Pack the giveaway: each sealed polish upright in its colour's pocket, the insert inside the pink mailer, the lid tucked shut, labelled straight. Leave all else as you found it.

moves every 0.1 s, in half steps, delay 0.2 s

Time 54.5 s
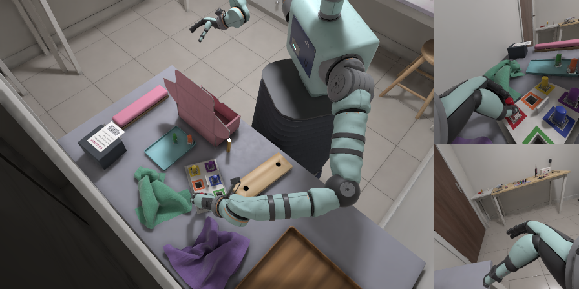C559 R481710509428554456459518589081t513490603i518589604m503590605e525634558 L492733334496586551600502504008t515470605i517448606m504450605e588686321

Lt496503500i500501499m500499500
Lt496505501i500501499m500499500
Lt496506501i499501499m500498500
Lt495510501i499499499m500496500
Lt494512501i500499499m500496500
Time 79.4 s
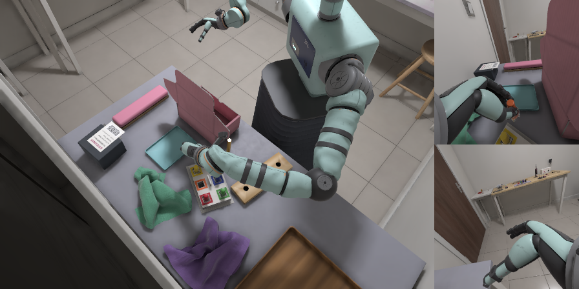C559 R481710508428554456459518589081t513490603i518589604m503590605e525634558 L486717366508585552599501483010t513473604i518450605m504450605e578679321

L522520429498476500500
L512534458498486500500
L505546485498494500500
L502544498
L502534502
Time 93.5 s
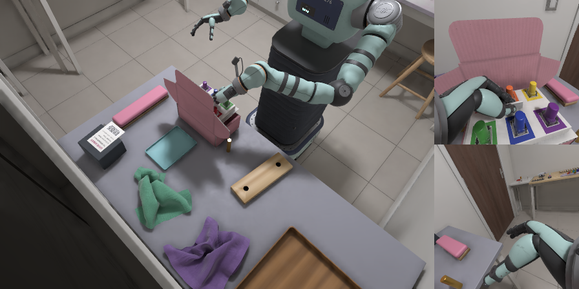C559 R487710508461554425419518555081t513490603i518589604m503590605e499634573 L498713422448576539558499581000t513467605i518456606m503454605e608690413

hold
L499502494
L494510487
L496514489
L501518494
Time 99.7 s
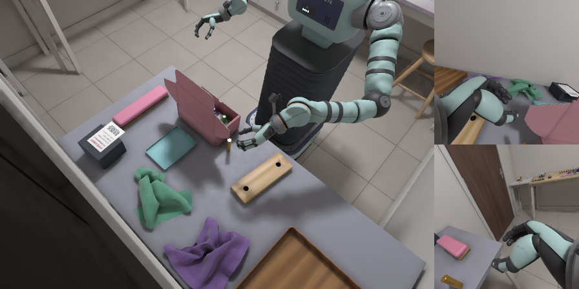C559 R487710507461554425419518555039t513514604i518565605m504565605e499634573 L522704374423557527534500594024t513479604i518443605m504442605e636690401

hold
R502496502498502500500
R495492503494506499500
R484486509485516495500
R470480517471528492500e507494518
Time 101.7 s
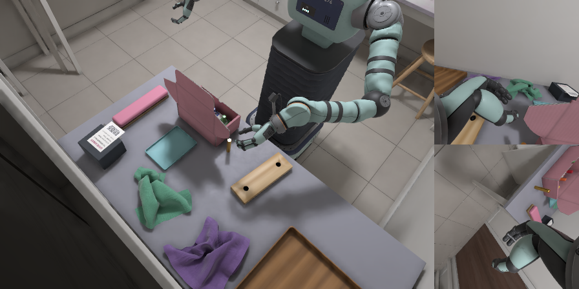C559 R457706532431565533488535407039t513513604i518565605m504565605e511657607 L522704374423557527534500594024t513479604i518443605m504442605e636690401

R519486402394568425500
R519474400404558425500e487570473
R518466408416548427500e486560467
R516460417428540431500e486556465
R516460428441530438500e487548463
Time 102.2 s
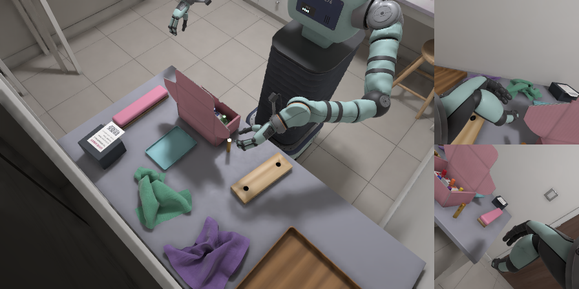C559 R463706507495597476432479429039t513513604i518565605m504565605e509673603 L522704374423557527534500594024t513479604i518443605m504442605e636690401

R513462441451522446500e490538468
R511468455463516458500e491528472
R508478471475510473500
R505484485487504485500
R503492496495502495500
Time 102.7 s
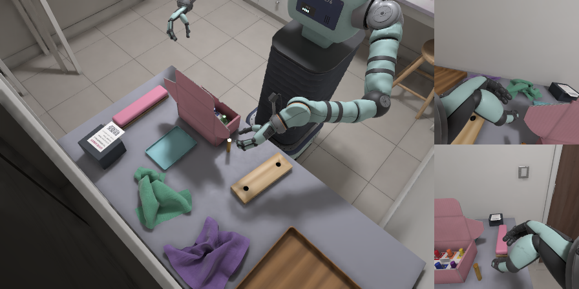C559 R467696487528564429408496460039t513513604i518565605m504565605e506684595 L522704374423557527534500594024t513479604i518443605m504442605e636689401

hold
hold
hold
hold
R492502480t500501500
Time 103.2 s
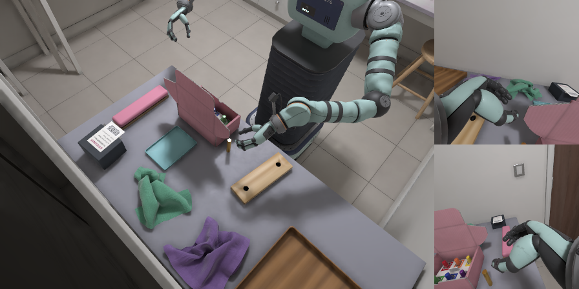C559 R468694485531557424407500462039t513513604i518565605m504565605e506686593 L522704374423557527534500594024t513479604i518443605m504442605e636690401

R480508457t500503500i500497500m500497500
R467512437t500505500m500499500
R460516423t501513498i500492499m500496499
R455518414t500502500i500497500m500497500
R456518412t500508498i500495499m500496499
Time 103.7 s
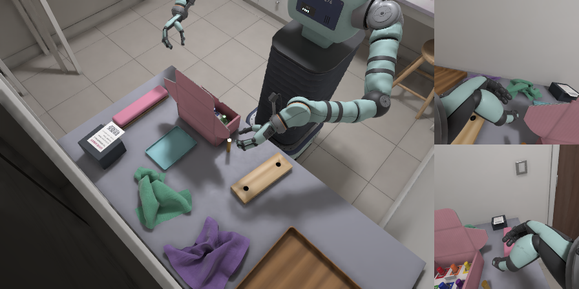C559 R461697472531557424408500462031t513519604i518562605m504563605e500690579 L522704374423557527534500594024t513479604i518443605m504442605e636690401

R456518412t499498501i500500501m500499501
R458518419t500501500i500499500m500499500
R468514435t501511497i500493498m500496499
R476508453t500501500i500499500m500499500
R486502475t501509498i500494499m500497499
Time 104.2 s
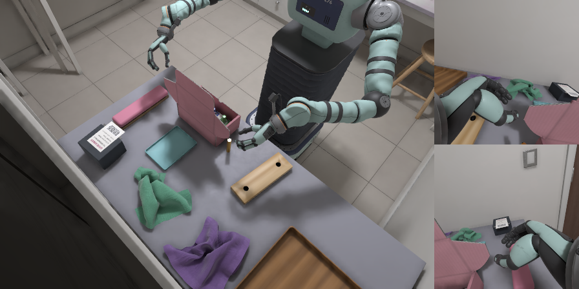C559 R450703451532557424408500461024t513523604i518558605m504560605e496693558 L522704374423557527534500594024t513479604i518443605m504442605e636690401

Rt499493502i500503501m500500501
R502498502500502500500
hold
hold
R512498490t500499500i500499500m500499500 L490500510
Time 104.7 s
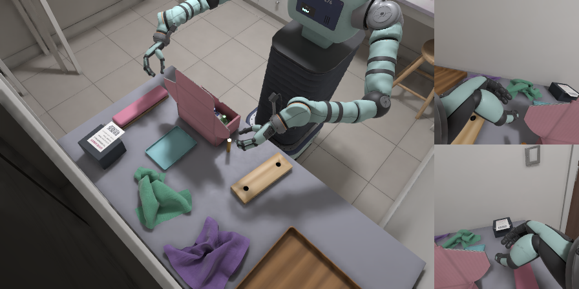C559 R447704446531557424407500462023t512522604i518557605m504558605e496692549 L522704374423557527534500594024t513479604i518443605m504442605e636690401

R522500480t500501500m500498500 L476500520t500496500i500502500m500502500
R525500474t501504499i500499500m500499499 L471500523t500498500i500501500
R525500474t501508498i500498499m500498499 L471500523502502500500t500497500i500502500
R527498475t500499500i500500501m499500500 L473500523t500499500m500501500
R524498478t500501500i500499500m500499500 L476498522t500497500i500502500m500501500
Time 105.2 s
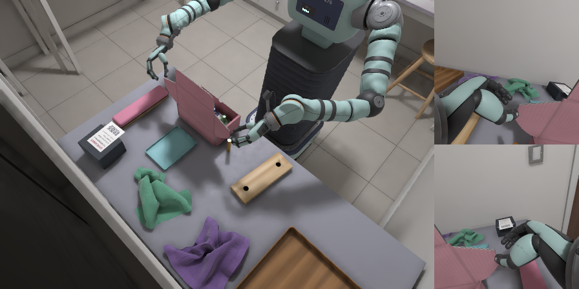C559 R451705441531557424407500463020t513524604i518556605m504557605e496693547 L517705378423557528534500594020t513477604i518444605m504444605e632691402

R515498487t500505499i500497499m500498500 L488498512t500500501i500501500
Rt501510497i500493498m500496499 Lt500497499i500502499m500502499
Rt500498501i500501501m500501501 L502496502t500501500i500499500m499500500
Rt500499500i500500501m500501500 Lt500497500i500501500m500502500
Rt500503500i500497500m500498500 Lt500497501i500502501m500504501
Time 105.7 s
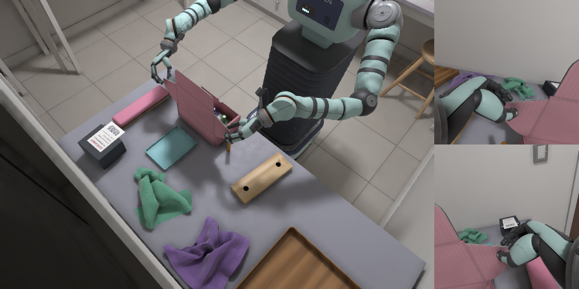C559 R455705437531557424407500463009t513531602i518551604m503554604e497695544 L512705381423557529535500594015t513474604i518447605m504446605e627691404

Rt501508498i500494498m500496499 Lt500496500i500503500m500505500
Rt499497502i500500501m500499501 Lt500495500i500504500m500505500
Rt499494502i500499501m500497501 Lt500495500i500505500m500506500
Ri500499501m500496500 Lt500495500m500505500
Ri500495500m500495500 Lt500500499i500505500
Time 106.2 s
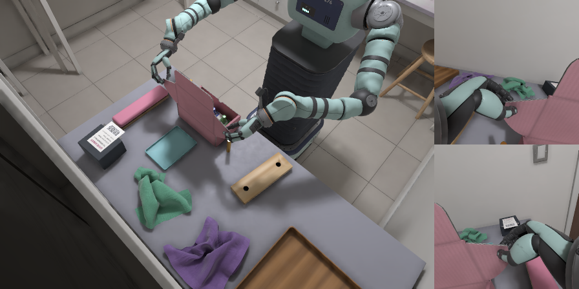C559 R455705437531557424407500463009t513530604i518551605m503553605e497695544 L512705381423557529535500594007t513470605i518450605m503451605e627692404

Ri500495500m500495500 Lt500500499i500505500m500500499
Ri500495500m500495500 Li500505500
Ri500495500m500495500 Lt500494499i500501499m500503499
Rt500504499i500498499m500499499 Lt501490498i500503498m500505499
Rt501509498i500496498m500499499 Lt501486496i499505497m500506498
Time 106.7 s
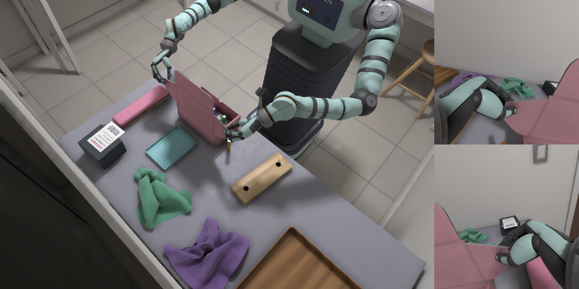C559 R455705437531557424407500463007t512526605i518545606m503546605e497695544 L512705381423557529535500594003t513470604i518456606m503453605e627692404

Rt501513496i499494496m500498498
Rt501513496i499495497m500497498 Li500506497m501507497
Ri499494497m500496499
hold
Rt501508498i500495498
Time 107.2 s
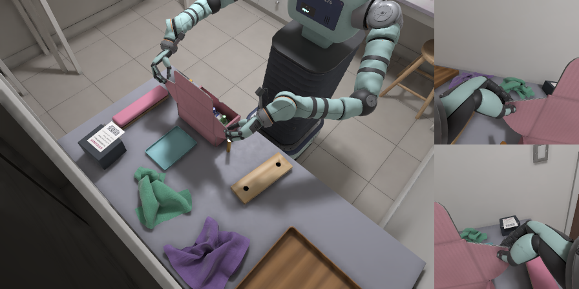C559 R455705437531557424407500462000t512531604i517541605m503545604e497695544 L512705381423557529535500594000t512467605i518456604m503454606e627692404

Rt501507498i500496498
hold
R504496503 L504494501
R503496505
hold
Lt502487495
Rt501509497i500495498m501496498
Rt501511497i500494498
R507496503500502502500m501495497 L507496505498498500500
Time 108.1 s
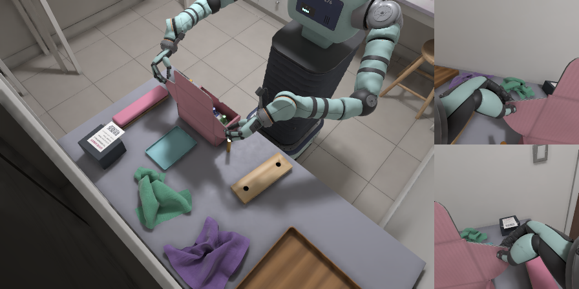C559 R455705437531557424407500462000t512530604i517542605m503544605e497695545 L512705381423557529535500594000t513467605i518457604m504454606e627691404

R515496509500508502500 L512496512498492502500
R526496513499512504500t501507498i499496498m500496498 L514496523495486503500
R534496515497516506500 L514496533493484503500e501528516
R538496513497518507500m500495498 L513496539494482501500e496530520
R543496508499520508500t501508498i500494498 L510498543494480501500e489534526
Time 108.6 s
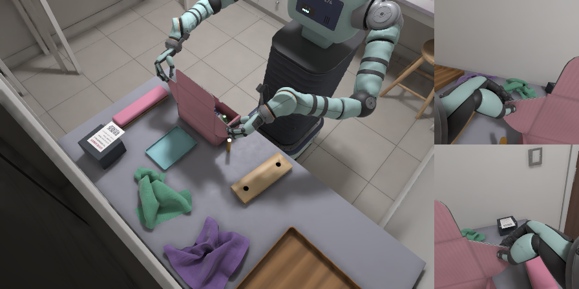C559 R458705440524558422405498469000t512531604i517542605m504544605e498697547 L515705384421557521528503596000t513466604i518456604m504454606e628695406

R544498502499520506500t502509497i500492497m500495497 L504498544493480503500
R543498500499520508500t502510497m500496498 L500496543493480503500
R542498496499520508500t501510496i499491496 L496498542494480501500
R542498492499520508500t500510496i499493497m500498499 L492498543492480500500
R541498487499520506500m500499500 L488498542492480500500t501489496i499507498m500503499
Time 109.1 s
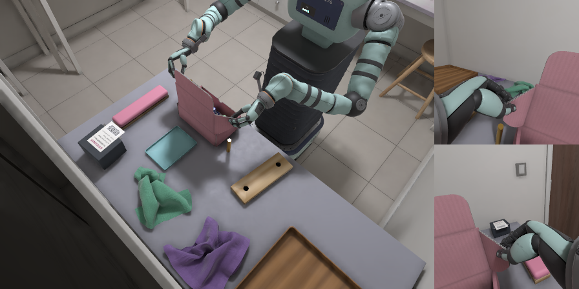C559 R468705442502558418401490490000t514531604i518543606m504541604e508710547 L516705394418557500507510599000t514466604i518454605m504457605e625706415

R539498485501518506500 L484498540494480499500
R541502487497516507500t498510497 L487502538493484503500e465512534
R540510493490514508500 L495510540492488509500t499488495i499508497m500500499e482516529
R539518499486508508500t496510497 L503516537493492513500e499522526
R534524504485502505500 L506522532495498515500t497488495e512526525
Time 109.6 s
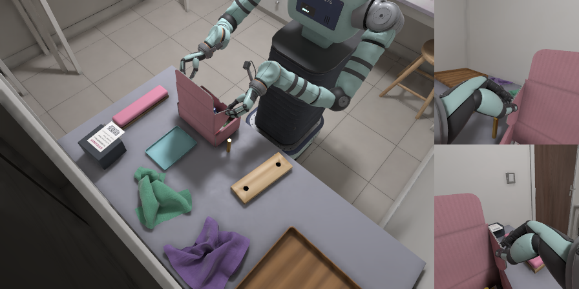C559 R476706440486555418402484506000t516530604i518546606m504540604e517717540 L514705402418555483491516598000t517467605i518452606m504458605e617710423

R527528507485498503500 L509528526495502515500e521530526
R523532508485496503500t494511496i499488496 L512532525497502516500t496489496i499512496e525534529
R520534510483496503500 L510534522497504518500e527534532
R517536509483498503500 L509534518497504518500e527528528
R513536507483496503500 L510536514497504516500e526522521
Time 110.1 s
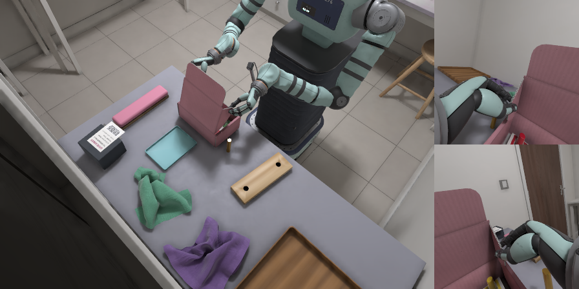C559 R482712443480541411403480513003t515529605i519548607m504542604e526724546 L517712409412541477483519597002t516467604i517450606m504455605e621718431

R511538506484494501500 L510538510499506516500e527520519
R509536506485494501500 L509536508499506514500e525518517
R507530503492492500500m500496498 L505528505500506508500e517510507
R504522501 L501520504501506504500
hold
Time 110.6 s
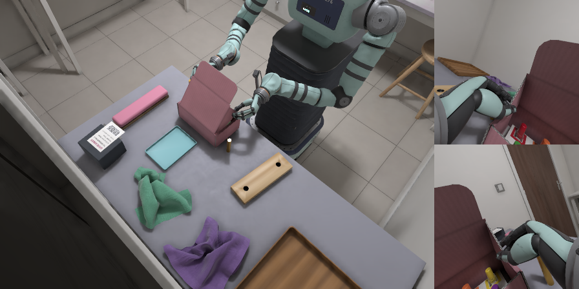C559 R484720446480526405403480515004t511528605i519547607m503543605e534729554 L521720411406526477482519596003t513468605i517451606m504454605e629726438

Rt501513496
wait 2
Rt500507498i499494498m500498499
Rt499500500i500499500m500500501
Rt500499500i500501500m500501500
Rt500499500i500502500m500502500
Rt500498499i500502499m500503499
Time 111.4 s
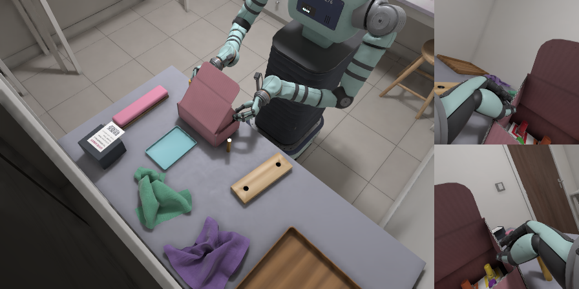C559 R485722446482526405403480514007t511526605i520548607m503543605e534729554 L521722411406525478483519597003t512468605i517451606m504454605e630726438

Rt500498499i500502499m500504500
Rt501494499i500509498m500510500
Rt501496500i499509499m500509501
Rt501500500i498508498
Ri498501500m500503500
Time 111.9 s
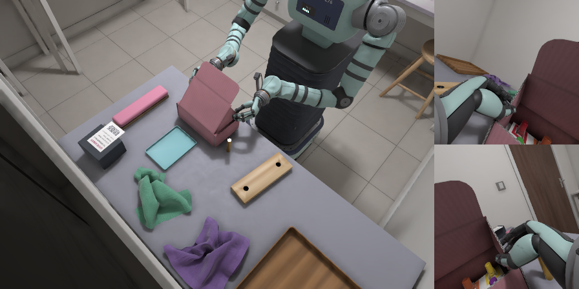C559 R485722446482526405403480513020t512521604i519556605m503552605e533729555 L520722411406525478483519597003t512468605i517452606m504454605e630726438

R509496508t501501500m500502500
R522494523i500498501e510504520 Lt502487495m500504499
R528488534498500500500t500498500i500500501m501503500e512502533
R523478539496498499500t500498500i500501500e507500538
R512464543496496499500t500496500i500503500m500505500e496494542 Lt501487496i500511496m500503499
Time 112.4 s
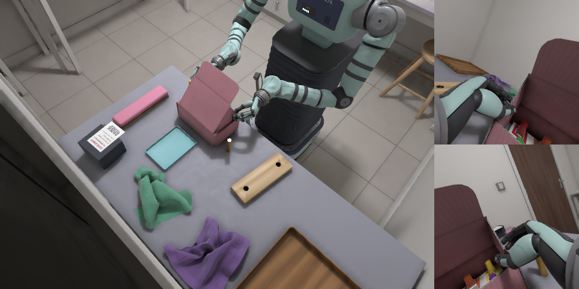C559 R488722449482527405403481513021t513523604i518557605m503556605e535730557 L520722411406525478483519597003t512468604i517452606m504454606e630726438

R502450545494494499500e481486545 L500500502500502498500
R497440538494494499500t500495500i500504500m500504500e473480538
R497436528494494499500i500504500m500503500e469480525
R500432508492494499500t500495500i500504500m500504500e469482504
R505428485494494499500t500496500i500504500m500504500e466486477
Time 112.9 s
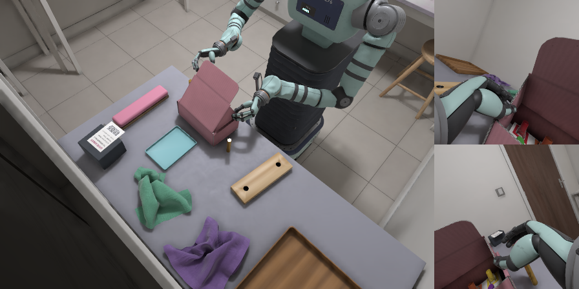C559 R489710460487523403402482509031t512518604i518561605m503561605e532727568 L520722411406526479483519597002t513468605i519452606m504455606e630726438

R510424467494494499500t500496500i500504500m500504500e466488455
R514424458494494499500t500496500i500504500m500504500e466488443
R517426452494496499500t501496500i500504500m500504500e470488433
R521432445494496499500t501495500i500505500m500504500
R527446434494494499500m500504500
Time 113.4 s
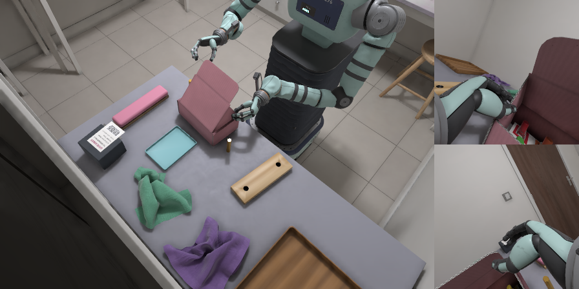C559 R491690453492517402401484505043t512512604i518567606m503567605e523723561 L520722411406526479483519597002t513468605i519452606m504455606e630726438

R537464424494494499500t500495500i500504500m500505500e502494415
R543480414494496501500t500496500i500504500e512494415
R545494411496496499500t500495500i500504500m500504500e522494419
R537510426498496500500i500503500m500503500e522496437
R518522446e515498464
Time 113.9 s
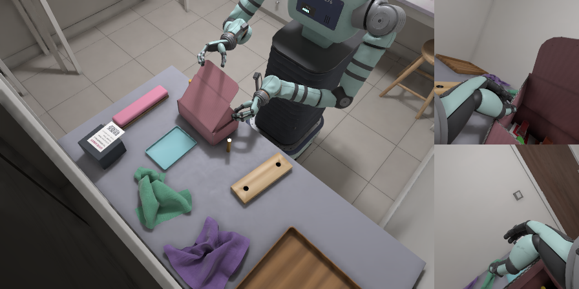C559 R501680430497512401401486501057t513505604i518574606m503574605e523721534 L520722411406526479483519597002t513468605i519452606m504455606e630726438

R506522469e507500483 Li498512495
R502510488
hold
hold
R500496502
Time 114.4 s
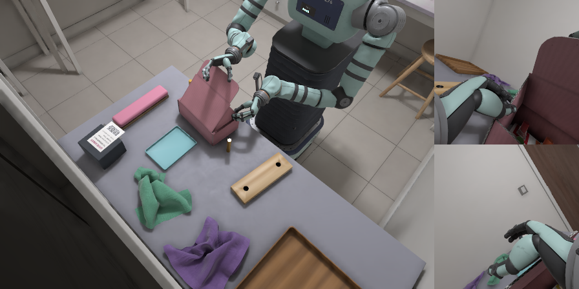C559 R504685421498511401401486500061t513503604i518576606m503576605e526720529 L520722411406526479483519597001t513468605i518453606m504455606e630726438

R499502504498504500500
R502512511498510500500
R505514515502510500500
R512510514506504503500
R516510513509496506500
R518514514513494509500
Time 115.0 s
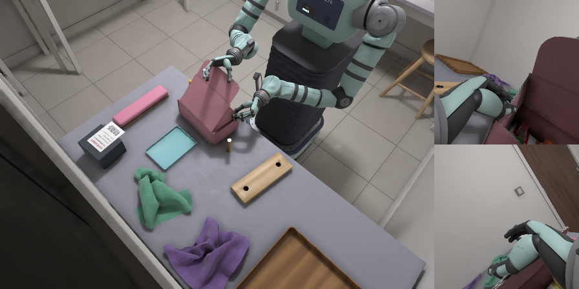C559 R504687424493512401401485505061t513503604i518576606m503576605e530723530 L520722411406526479483519597001t513468605i518453606m504455605e630726438

R518518514515492509500 Li499513495m500501500
R518522512515492509500e479496523
R515524509516490511500t497499500e476492522 Lt502487495i498511495
R511526506518490512500e476490520
R509528504520490512500t495499500
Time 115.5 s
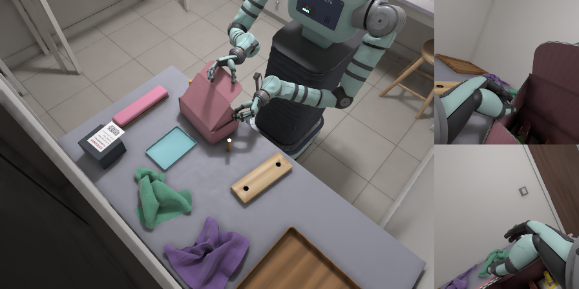C559 R508692426497522403402479498060t515503605i518576606m503576605e527723534 L520722411406526479484519597001t513468605i519453606m504456606e630726438

R506528499522488514500 Li499512495
R501528494524488515500t493498499
R498528491524488515500
R494526487522488514500t492498499
R491524484522488514500t491498499
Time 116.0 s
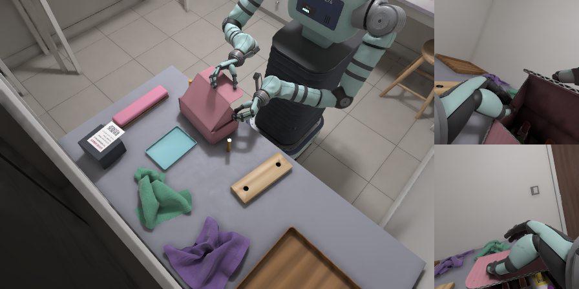C559 R510701427502541409406469484060t516503605i518576606m503576605e520720538 L520722411406526479484519597001t512468605i516454605m504456606e630726438

R491522484522490512500t491499499e465466489
R490514486518492512500
R492508490513494509500 Lt501493498i501506498
Rt494502500 Lt500501500i500501500m500501500
Rt495502500 Li500499500m500499500
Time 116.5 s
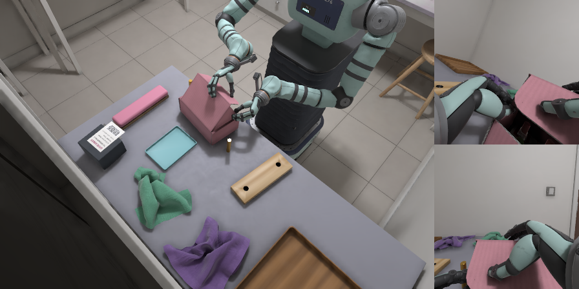C559 R508708422505559419413463467064t511500604i518576606m503576605e512711535 L520722411406526479484519597001t512468605i516454605m504456606e630726438

Rt496503500 Lt500501500i499499500m500498500
Rt497503500 Lt500501500i499498500m500497500
Lt500502500i499497500m500496500
Rt498504500 Lt501505500i501495500m500493500
Rt499504500 Lt501503500i502497500
Li502498500
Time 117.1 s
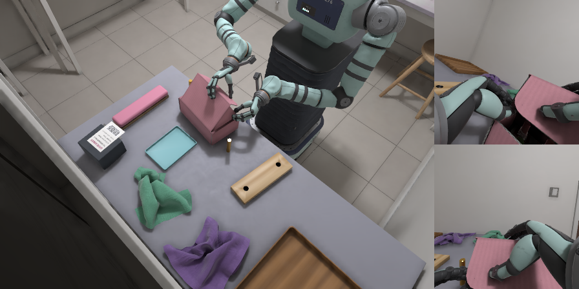C559 R508708422505560420413463466063t510501604i518576606m503576605e512711535 L520722411406526479484519597007t512471605i515451605m504453606e630726438

Rt499503501
Rt500503501 L509496508t500501500i501499500
L523496519
Rt500502500 L535494521i500498500m500499500e528520524
Rt500501500 L540490514500504498500i500499500e535522529
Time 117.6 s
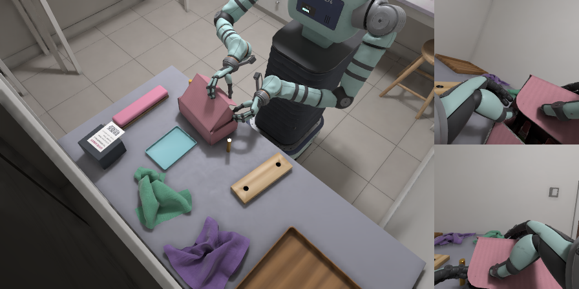C559 R508708422505560420414463466060t511503605i518576606m503576605e511711536 L521722412406526479484519597014t513474605i517447605m504447606e631726439

L542486494503508493500
L545480466507512485500
Rt500500499 L526480450508518481500
L490484447510522480500
L461488446510522478500e473444416
